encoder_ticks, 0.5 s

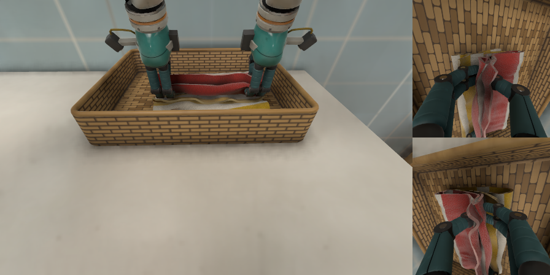R joints 79 39 -76 83 62 -70 -117, 584 -110 58, 36 -1 -93, -93 -2 -36, 3, tips 0 -10 143, 12 10 145, -12 10 145. L joints 77 36 -72 82 -120 74 64, 578 93 57, 35 1 -94, 94 1 35, 6, tips 0 12 144, 12 -11 145, -12 -11 145. Torso joints 485. Base. Head 0 42. Camera 192 0 248, 74 0 -67, 0 -100 0
2946,2497,1188,2987,2752,1248,716,3,0,-10,143,12,10,145,-12,10,145,2926,2462,1231,2976,678,2891,2781,6,0,12,144,12,-11,145,-12,-11,145,485,0,0,2048,2048,2527

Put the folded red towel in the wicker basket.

2952,2491,1192,2969,2788,1229,689,27,0,-23,146,12,20,147,-12,21,147,2931,2456,1237,2958,715,2909,2757,27,0,23,146,12,-22,146,-12,-22,146,485,0,0,2048,2048,2526
